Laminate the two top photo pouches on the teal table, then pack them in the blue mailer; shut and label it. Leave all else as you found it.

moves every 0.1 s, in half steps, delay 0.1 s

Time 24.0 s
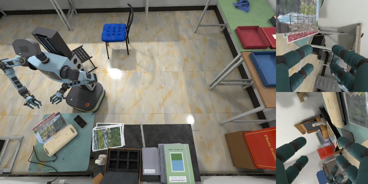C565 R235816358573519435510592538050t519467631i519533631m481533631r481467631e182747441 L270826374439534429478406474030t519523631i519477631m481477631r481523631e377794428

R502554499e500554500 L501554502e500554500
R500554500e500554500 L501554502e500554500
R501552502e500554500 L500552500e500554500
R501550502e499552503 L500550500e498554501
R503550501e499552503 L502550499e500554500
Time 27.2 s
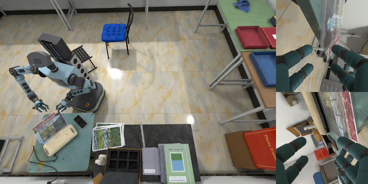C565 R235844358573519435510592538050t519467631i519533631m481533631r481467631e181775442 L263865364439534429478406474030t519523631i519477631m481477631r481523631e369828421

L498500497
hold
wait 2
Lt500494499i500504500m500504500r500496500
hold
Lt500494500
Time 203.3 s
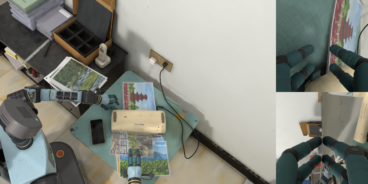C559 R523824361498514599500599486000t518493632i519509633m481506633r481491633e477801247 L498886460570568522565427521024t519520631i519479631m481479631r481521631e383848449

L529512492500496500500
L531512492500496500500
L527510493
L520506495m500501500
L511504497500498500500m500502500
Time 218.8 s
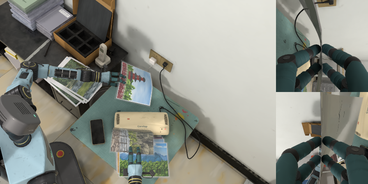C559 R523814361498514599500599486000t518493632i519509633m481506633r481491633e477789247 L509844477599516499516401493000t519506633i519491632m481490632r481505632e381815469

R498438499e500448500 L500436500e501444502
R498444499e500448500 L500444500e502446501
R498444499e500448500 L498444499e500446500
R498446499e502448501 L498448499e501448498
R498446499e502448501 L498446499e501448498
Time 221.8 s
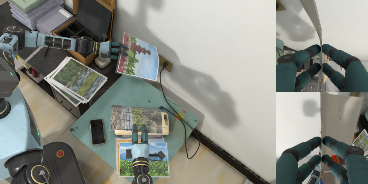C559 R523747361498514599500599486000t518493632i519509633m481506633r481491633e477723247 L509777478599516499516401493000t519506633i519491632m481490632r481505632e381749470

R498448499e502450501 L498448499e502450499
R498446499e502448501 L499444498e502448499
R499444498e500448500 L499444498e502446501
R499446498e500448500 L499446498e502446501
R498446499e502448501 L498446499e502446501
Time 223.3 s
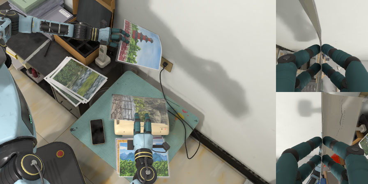C559 R523724361498514599500599486000t518493632i519509633m481506633r481491633e477700247 L509754478599516499516401493000t519506633i519491632m481490632r481505632e381726469

hold
L497496497
R496490499e500492500 L497488497e502492501
R496474499e500478500 L498474499e502476501
R496458499e500462500 L498458499e502460501
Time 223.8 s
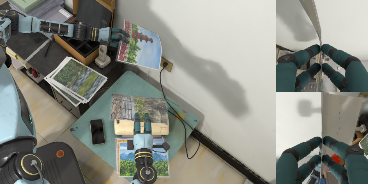C559 R523724361498514599500599486000t518493632i519509633m481506633r481491633e477699247 L509753477599516499516401493000t519506633i519491632m481490632r481505632e381725469

R499442498e500450500 L498442499e501448502
R499434498e500446500 L498434499e501442502
R498434499e500444500 L498434499e501440502
R498438499e502444501 L498436499e501440502
R498442499e502446501 L498442499e502444501
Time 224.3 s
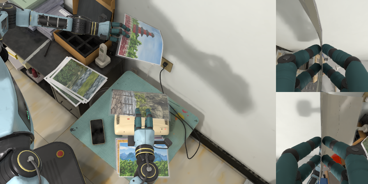C559 R523712361498514599500599486000t518493632i519509633m481506633r481491633e477688247 L509742478599516499516401493000t519506633i519491632m481490632r481505632e381713469

R498446499e502448501 L498446499e502446501
R498446499e502450501 L496448499e502448499
R498444499e502448501 L496444499e502446501
R496446499e502448501 L496446499e502448499
R496452499e501450502 L498452499e503450497
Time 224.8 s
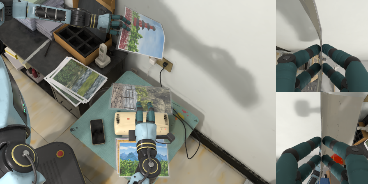C559 R523700361498514599500599486000t518493632i519509633m481506633r481491633e477677247 L509730478599516499516401493000t519506633i519491632m481490632r481505632e380702469

R496466499e501458502 L498464499e506460495
Le505478497
hold
L499496498
R499496498
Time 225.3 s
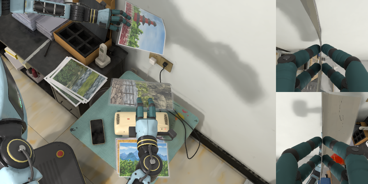C559 R523695361498514599500599486000t518493632i519509633m481506633r481491633e477671247 L509725478599516499516401493000t519506633i519491632m481490632r481505632e381697469

hold
hold
hold
R498498499
hold
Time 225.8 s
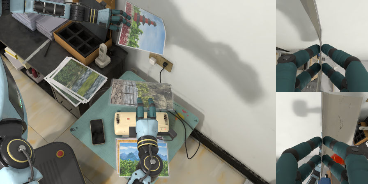C559 R523695361498514599500599486000t518493632i519509633m481506633r481491633e477671247 L509725478599516499516401493000t519506633i519491632m481490632r481505632e381697469

hold
hold
hold
hold
hold
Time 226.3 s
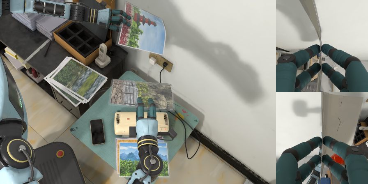C559 R523695361498514599500599486000t518493632i519509633m481506633r481491633e477671247 L509725478599516499516401493000t519506633i519491632m481490632r481505632e381697469

hold
hold
hold
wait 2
R496504501500498500500 L486502498501498498500
R493508504498494499500 L472506496501494498500
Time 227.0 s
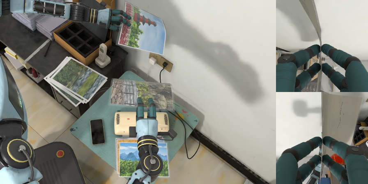C559 R523695361498514599500599486000t518493632i519509633m481506633r481491633e477671247 L509725478599516499516401493000t519506633i519491632m481490632r481505632e380698469

R489518509496488499500 L449512496499488496500
R485526515494484498500 L428516498500484494500
R484534518494480498500 L411520499498480491500
R484536520492478498500 L399522502498476491500
R484538520492476498500 L397524503498474491500
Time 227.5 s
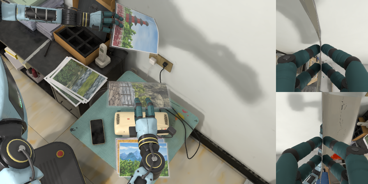C559 R521700363488517598502599483000t518493632i519509633m481506633r481491632e481676251 L497728477599513508513401495000t519506633i519491632m481490632r481505632e366707458

R484538520492476498500 L395526503498474491500
R484538520492476498500 L396526501498474491500
R484536518492478498500 L396526501498474491500
R485528515494482498500 L396526501498474491500
R488520511496488499500 L396524499498476491500
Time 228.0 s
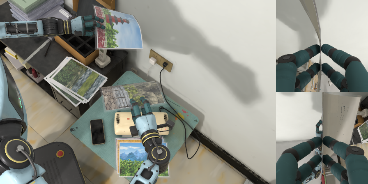C559 R517708368472522593507597479000t518493632i519509633m481507633r481491632e486682258 L476733477596508525509400499000t519506633i519491632m481490632r481505632e350714437

L399524498498476491500
L405522497498476491500e465504390
L423518499500480494500e479504407
L444514498500486494500e489502430
L467508499e496502457
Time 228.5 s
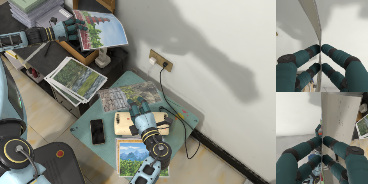C559 R516710369469524592508597478000t518493632i519509633m481507633r481491632e487682259 L457737478592504540504400501000t519506633i519491632m481490632r481505632e343715417

hold
hold
hold
hold
hold
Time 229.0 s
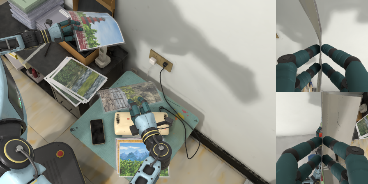C559 R516710369469524592508597478000t518493632i519509633m481507633r481491632e487682259 L454738478591503542502400501000t519506633i519491632m481490632r481505632e343715414

hold
hold
R496500499
hold
hold
hold
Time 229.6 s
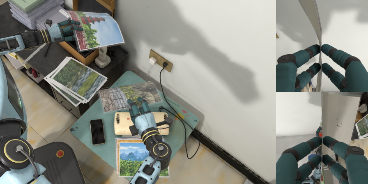C559 R516710369469524592508597478000t518493632i519509633m481507633r481491632e487682259 L454738478591503542502400501000t519506633i519491632m481490632r481505632e343715414

hold
R498498499
hold
hold
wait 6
B499501500
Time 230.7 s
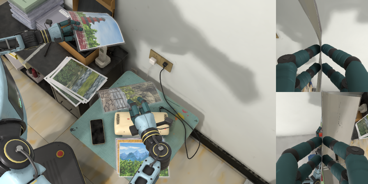C559 R516710369469524592508597478000t518493632i519509633m481507633r481491632e487682259 L454738478591503542502400501000t519506633i519491632m481490632r481505632e343715414

B498502501
B497503501
B496503501
B495503501
B495504501
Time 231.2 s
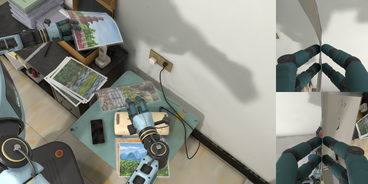C559 R514710370469524592508597478000t518493632i519509633m481507633r481491632e485682260 L451738478591503542502400501000t519506633i519491632m481490632r481505632e340715415

B495505502
B494505502
B493505502
B493506502
B493506502
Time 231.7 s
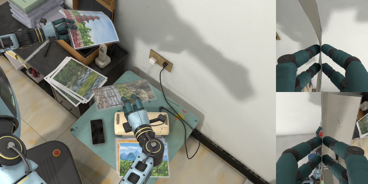C559 R509710371468524592508597478000t518493632i519509633m481507633r481491632e481682262 L446738480590503543502400501000t519506633i519491632m481490632r481505632e336715415

B492506502
B492507502
B492507502
B492507502
B492507502
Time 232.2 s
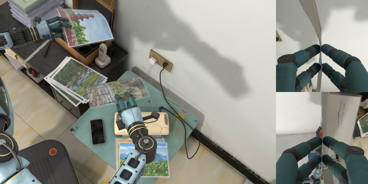C559 R504710374467524591508597478000t518493632i519509633m481507633r481491632e476682264 L440738482590503544502400501000t519506633i519491632m481490632r481505632e330715416

B492507502
B492506502
B492506502
B492506502
B493506502
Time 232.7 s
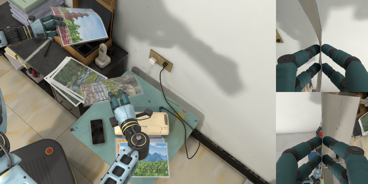C559 R498710376467524591509597478000t518493632i519509633m481507633r481491632e471682266 L433738483590503544502400501000t519506633i519491632m481490632r481505632e324715417

B494505502
B494505502
B494505502
B495504501
B496503501
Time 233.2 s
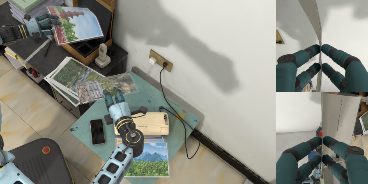C559 R494710378466524591509597478000t518493632i519509633m481507633r481491632e468682267 L428738485589503545502400501000t519506633i519491632m481490632r481505632e319715418

B497503501
B497502501
B498501500
hold
B500501500
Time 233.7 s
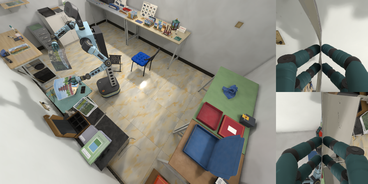C559 R235722531534524409491597522000t518493632i519509633m481507633r481491632e260694642 L301750424411503455498400499000t519506633i519491632m481490632r481505632e409727492

hold
B499501501
B497502501
B497502501
B496503501
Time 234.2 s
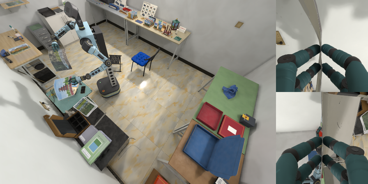C559 R236722531535524409491597522000t518493632i519509633m481507633r481491632e261694641 L302750424411503454498400499000t519506633i519491632m481490632r481505632e411727492

B496504501
B495504501
B494504501
B494505502
B494506502
